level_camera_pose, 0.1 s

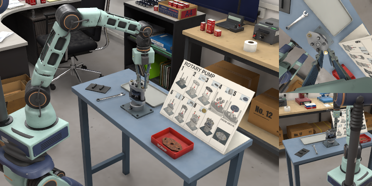R 28 811 1530, 0 100 1, 98 0 20, 20. Base. Camera 981, 1 49 87, 100 -2 0
R507703633500600501598500520020 B500500500

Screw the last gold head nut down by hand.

R507703633500600501576500565020
